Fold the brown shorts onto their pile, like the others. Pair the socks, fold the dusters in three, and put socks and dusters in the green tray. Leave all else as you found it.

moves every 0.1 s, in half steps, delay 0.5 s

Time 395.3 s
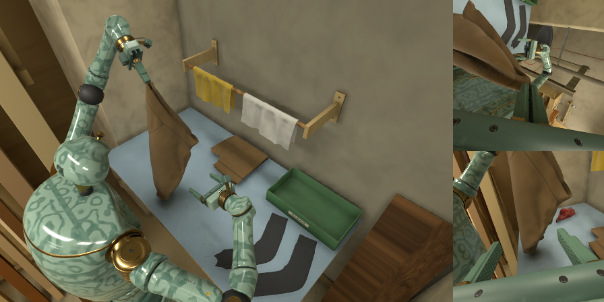C545 R468700414431520569571500571090e498692303 L426622462547564439539423449003e359646484

R507500538501480502500 L496496483496510498500
R506500539501480502500 L498496481496510498500
R508498539501480502500 L498496481495510497500
R507498538501480502500 L496496483495510497500
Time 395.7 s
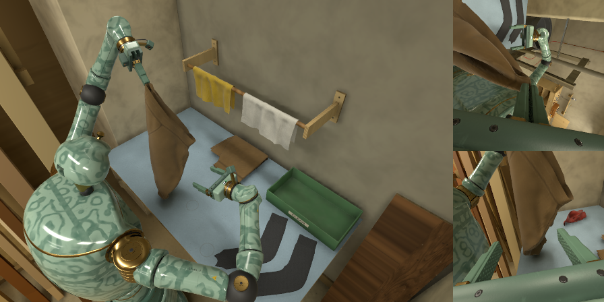C545 R469700423420518557558500581090e503693320 L425622458543561433534421449003e361647485

R507500538501480502500 L496496483496510498500
R507500538501480502500 L495496481496510498500
R507498538501480502500 L495496481495510497500
R507498538501480502500 L496496483495508497500
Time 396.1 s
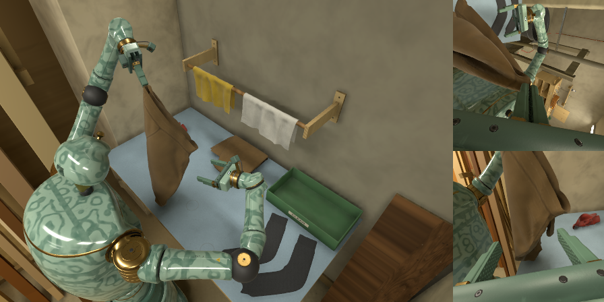C545 R471700431413517546547500588090e505694332 L425621455539559429529419449003e362648485

R507500538500480503500 L496496483496508498500
R507500531500484503500 L498496484496508498500
R505498522501490502500 L498498488498506497500
hold
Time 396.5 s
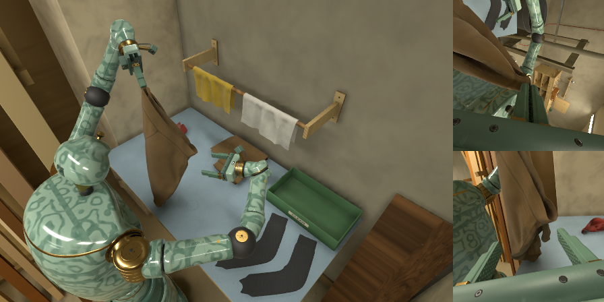C545 R473700439407515532533500595090e504694349 L424621451535556425524417450003e364649485

R498498501
L498496497
hold
hold
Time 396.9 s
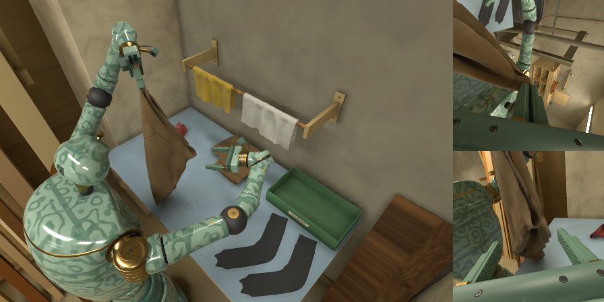C545 R474700447403513519519500598090e497693370 L424621448531553421520415451003e366651486

R500500500500498500500
hold
hold
hold
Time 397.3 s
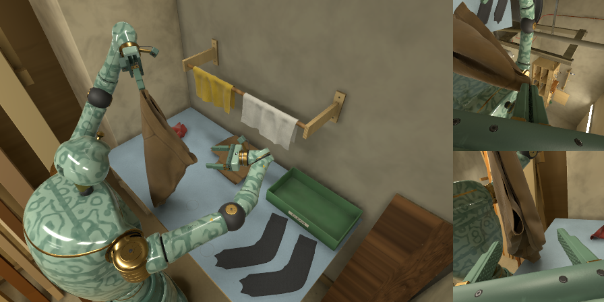C545 R474700447403514519519500598090e497693371 L424621448531553421519415451003e366651486

hold
hold
hold
R499498498
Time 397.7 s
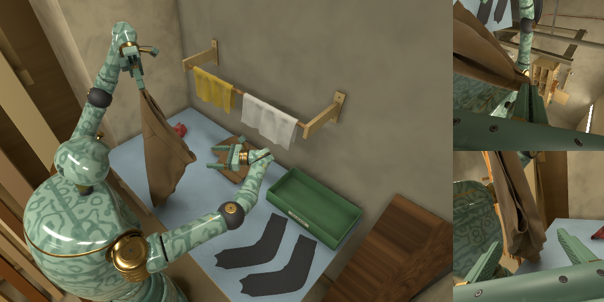C545 R475700447403513518518500598090e496693372 L424621448531553421519415451003e366651486

hold
hold
hold
hold
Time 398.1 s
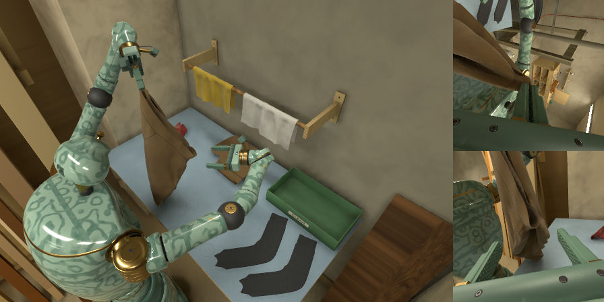C545 R474700447403514518518500598090e496693372 L424621448531553421519415451003e366651486

hold
hold
hold
hold
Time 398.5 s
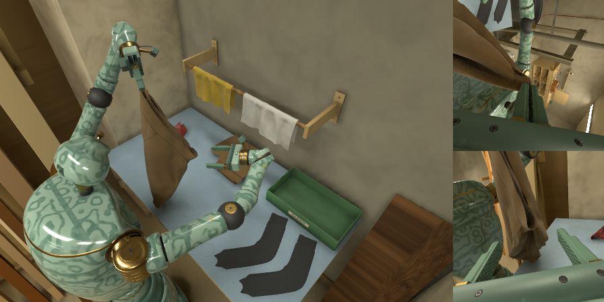C545 R474700447403514518518500598090e496693372 L424621448531553421519415451003e366651486

hold
hold
hold
hold
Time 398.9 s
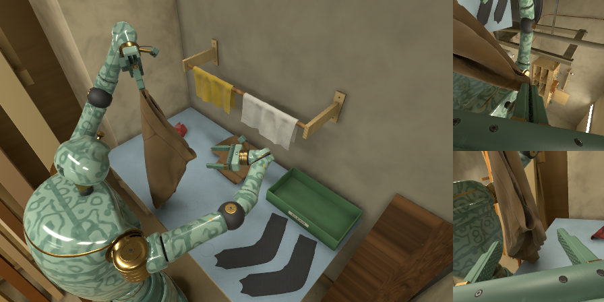C545 R474700447403514518518500598090e496693372 L424621448531553421519415451003e366651486

hold
hold
hold
hold
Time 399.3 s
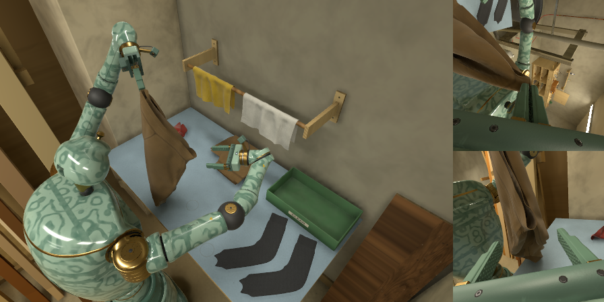C545 R474700447403514518518500598090e496693372 L424621448531553421519415451003e366651486

hold
hold
hold
hold
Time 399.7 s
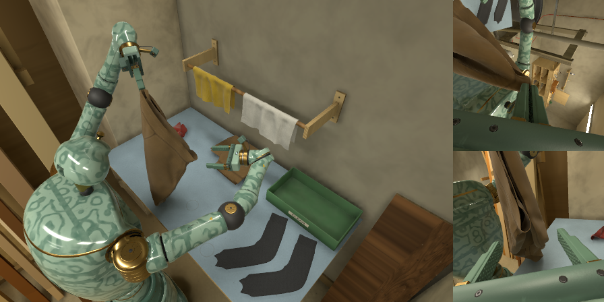C545 R474700447403514518518500598090e496693372 L424621448531553421519415451003e366651486

hold
hold
hold
hold
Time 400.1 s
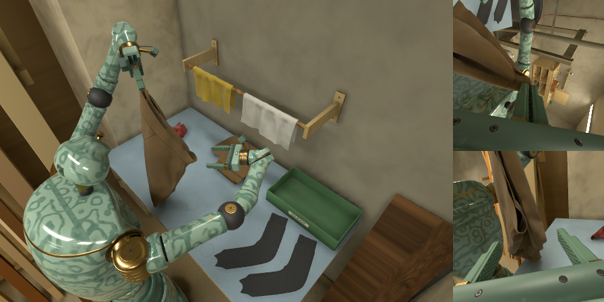C545 R474700447403514518518500598090e496693372 L424621448531553421519415451003e366651486

hold
hold
hold
hold
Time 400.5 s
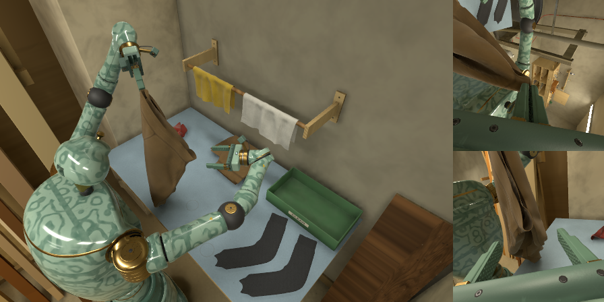C545 R474700447403514518518500598090e496693372 L424621448531553421519415451003e366651486

hold
hold
hold
hold
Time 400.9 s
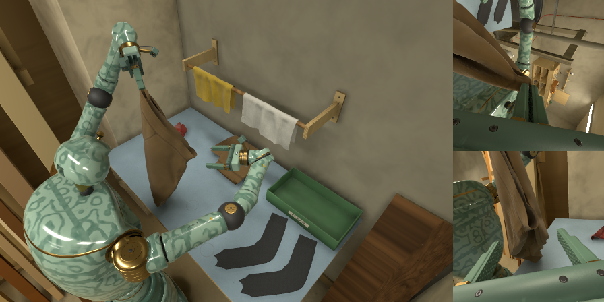C545 R474700447403514518518500598090e496693372 L424621448531553421519415451003e366651486

hold
hold
hold
hold
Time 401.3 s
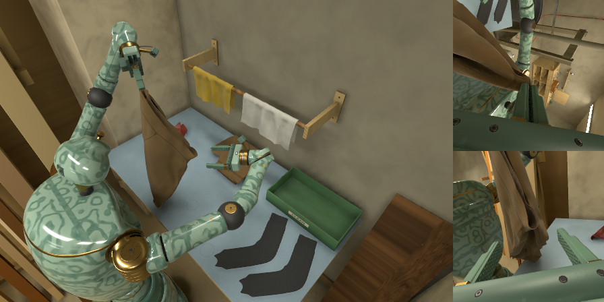C545 R474700447403514518518500598090e496693372 L424621448531553421519415451003e366651486

hold
hold
hold
hold
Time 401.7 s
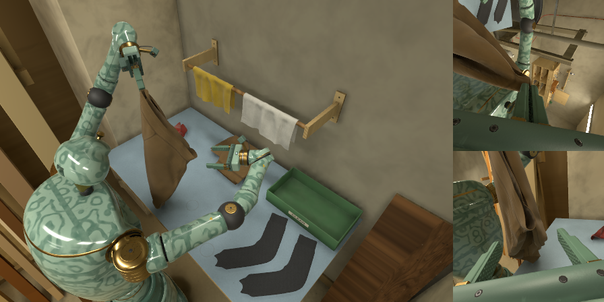C545 R474700447403514518518500598090e496693372 L424621448531553421519415451003e366651486

hold
hold
hold
hold
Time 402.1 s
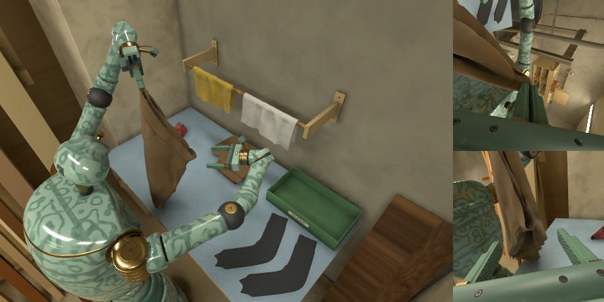C545 R474700447403514518518500598090e496693372 L424621448531553421519415451003e366651486

hold
hold
hold
hold
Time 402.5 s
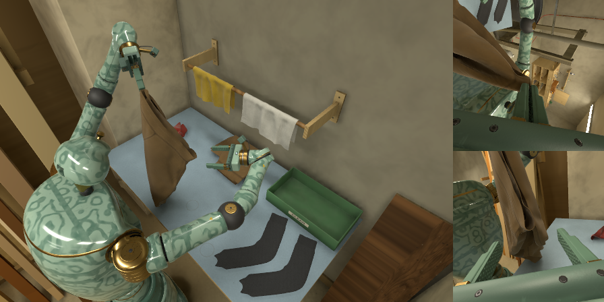C545 R474700447403514518518500598090e496693372 L424621448531553421519415451003e366651486

hold
hold
hold
hold
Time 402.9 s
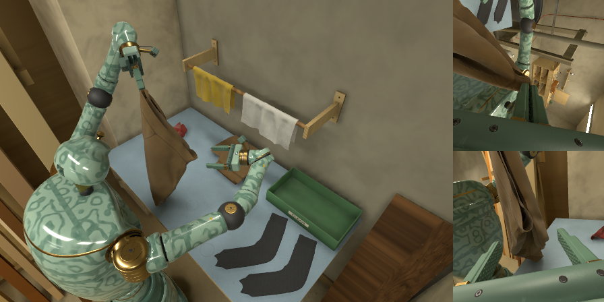C545 R474700447403514518518500598090e496693372 L424621448531553421519415451003e366651486

hold
hold
hold
hold
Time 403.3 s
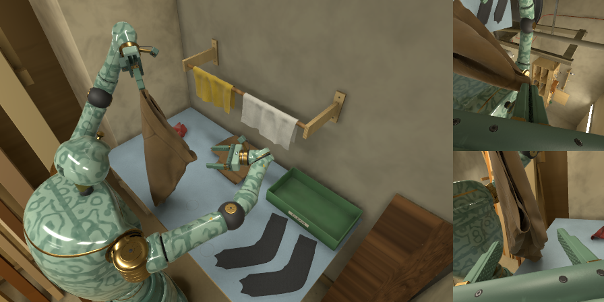C545 R474700447403514518518500598090e496693372 L424621448531553421519415451003e366651486

hold
hold
hold
hold
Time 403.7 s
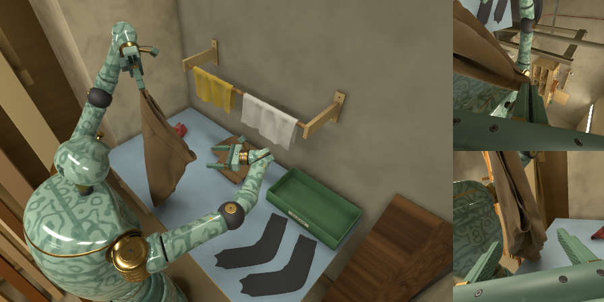C545 R474700447403514518518500598090e496693372 L424621448531553421519415451003e366651486

hold
hold
hold
hold
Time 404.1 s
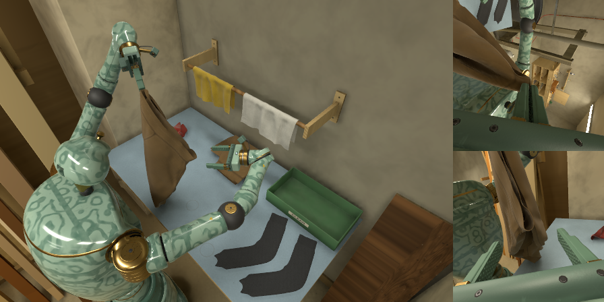C545 R474700447403514518518500598090e496693372 L424621448531553421519415451003e366651486

hold
R486498501500498500497
R471498502500496500500
R458498502500494503500
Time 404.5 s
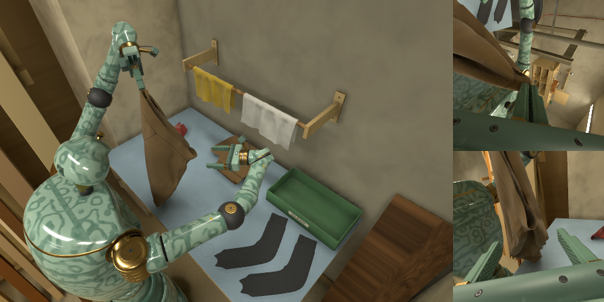C545 R474700447403514518518500598090e496693372 L424621448531553421519415451003e366651486

R451498503501492504496
R445498505501492504500e498500504
R445498505500490503500e495498509
R445496505500490503500
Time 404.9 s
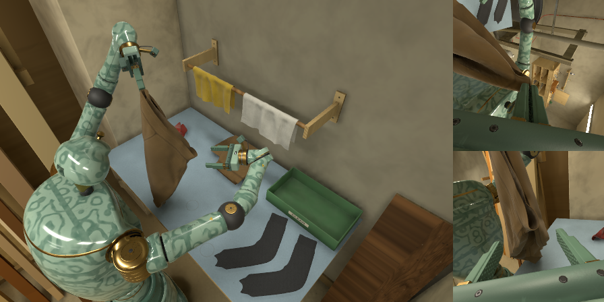C545 R473700448402514517517500599087e496693372 L424621448531553421519415451003e366651486

R448496506501492504496
R457498504502494503500
R468498502501494502500
R483498501
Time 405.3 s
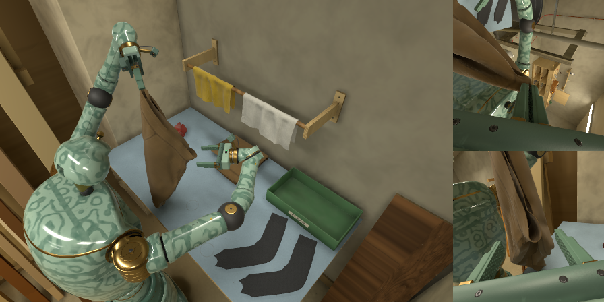C545 R462700449401511511512500599083e496694372 L424621448531553421519415451003e366651486

hold
hold
hold
hold
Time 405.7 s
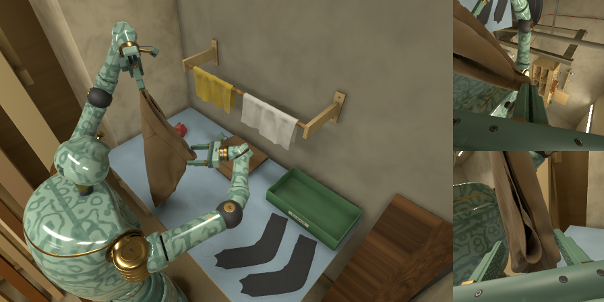C545 R452700449401509506506500600079e495695374 L424621448531553421519415451003e366651486

R499500498500500500480
hold
hold
hold
R499498498500500500481
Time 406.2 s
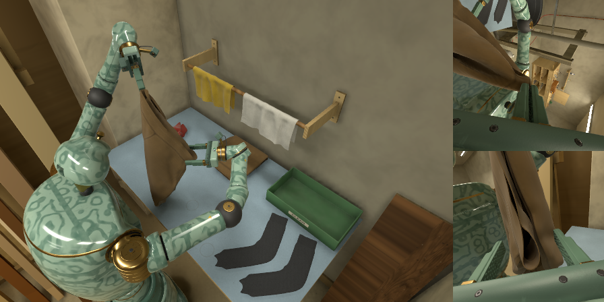C545 R451700450400509505505500600079e495695375 L424621448531553421519415451003e366651486

hold
hold
R500498500500500500480
hold
R499500498
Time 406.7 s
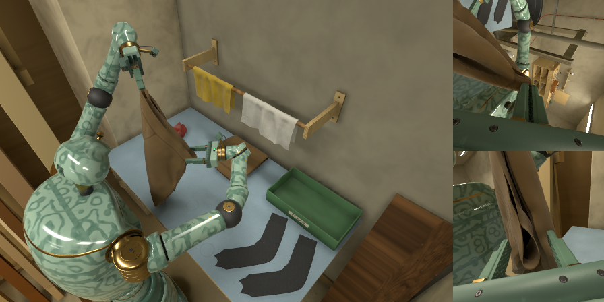C545 R451700450400509505505500600045e495695375 L424621448531553421519415451003e366651486

hold
hold
hold
hold
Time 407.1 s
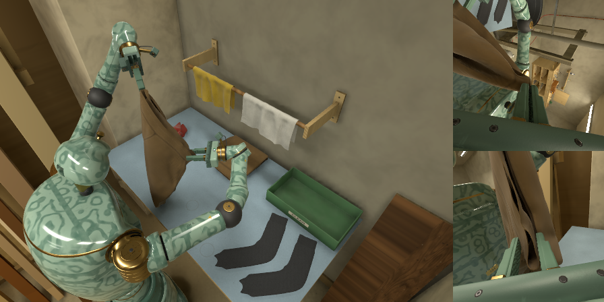C545 R451700450400508505505500600020e495695375 L424621448531553421519415451003e366651486

hold
hold
hold
hold
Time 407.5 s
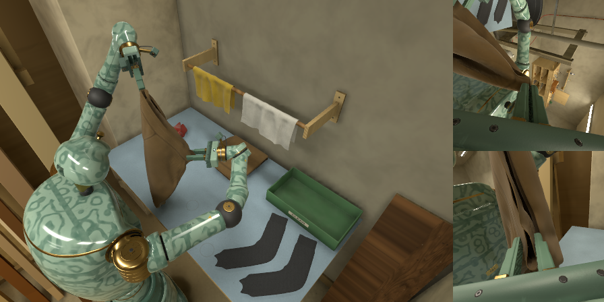C545 R451700450400508505505500600020e495695375 L424621448531553421519415451003e366651486

hold
hold
hold
hold
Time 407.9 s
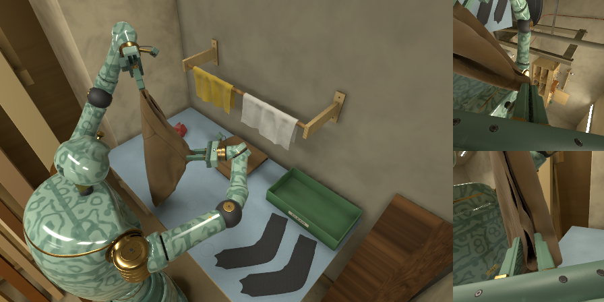C545 R451700450400508505505500600020e495695375 L424621448531553421519415451003e366651486

hold
hold
hold
hold
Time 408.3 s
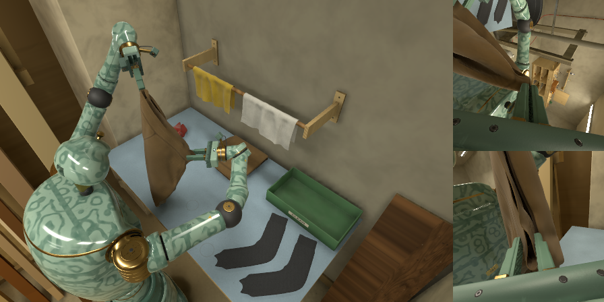C545 R451700450400508505505500600020e495695375 L424621448531553421519415451003e366651486

hold
hold
hold
hold
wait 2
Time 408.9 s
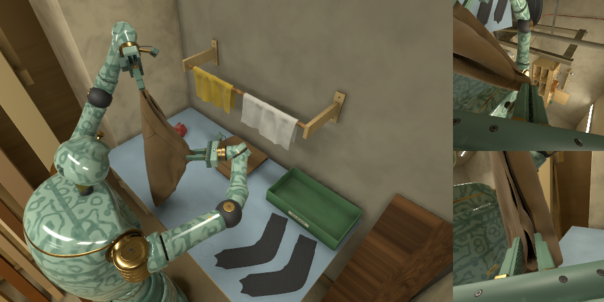C545 R451700450400508505505500600020e495695375 L424621448531553421519415451003e366651486

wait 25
R499498498500500500490
R499498498500500500490
R499498498500500500495
R499500498500500500495
hold
hold
hold
hold
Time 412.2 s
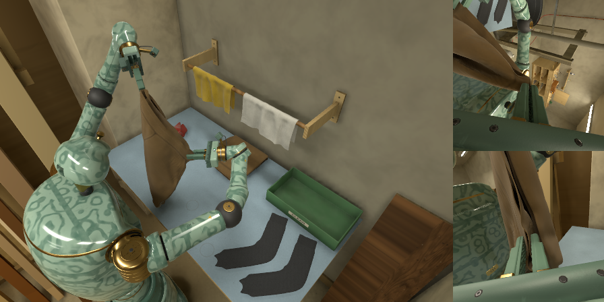C545 R451700450400508504505500600009e495695375 L424621448531553421519415451003e366651486

hold
hold
hold
hold
hold
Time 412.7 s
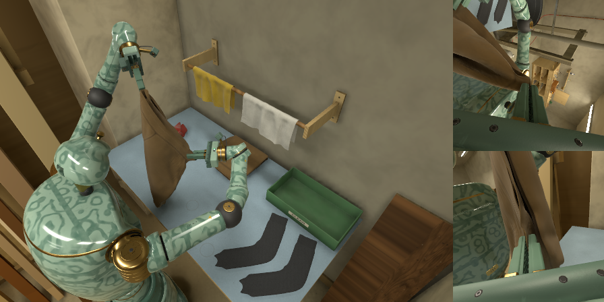C545 R451700450400508504505500600004e495695375 L424621448531553421519415451003e366651486

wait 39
R503496498501504494500 L497502505500496503500
R508492494500506490500 L493504513501488504500
R513488490498510484500 L489508522502482509500
R514486489497512480500 L484510525503478510500
R517484489497512480500 L486510527503476510500
R517484489497512480500 L487510528503474510500
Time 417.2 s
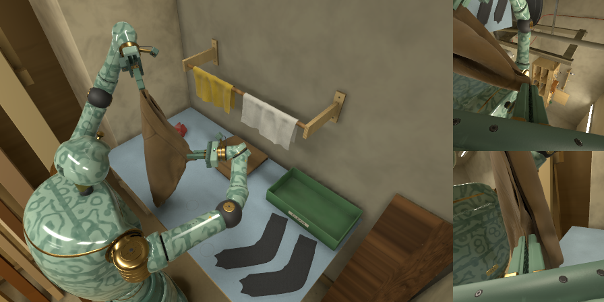C545 R451700450400509505505500600004e495695375 L424621448531553421520415451003e366651486

R516484488498512478500 L487512528503476510500
R516484488498512478500 L488512527503476510500
R514484489497512480500 L487512526504476512500
R514484489497512480500 L487512526506474511500
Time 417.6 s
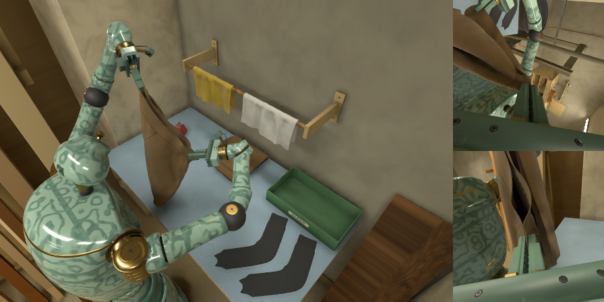C545 R454697448403521512512501599004e497691370 L422623453538557427532418453003e361652488

R514482489497512480500 L487512526505474509500
R514482489498514478500 L489512524503476510500
R513480487499514480500e502460470 L489514524503476510500
R513480487497512480500 L489514524503476510500
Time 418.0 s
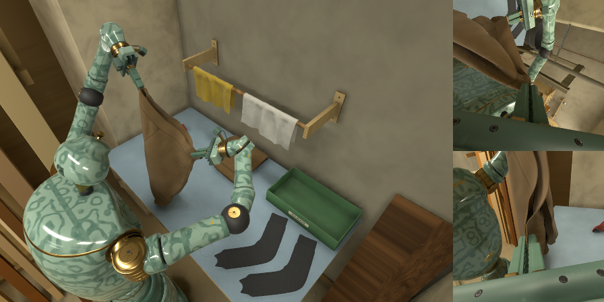C545 R458694446409536520521500598004e500684363 L420626459546561436546422458002e355652490

R511480488497512480500 L490512523503476510500
R510480490497512480500 L489512522504476512500
R513482490497512480500 L491514520504474512500
R511480488497512480500 L491514520503474510500
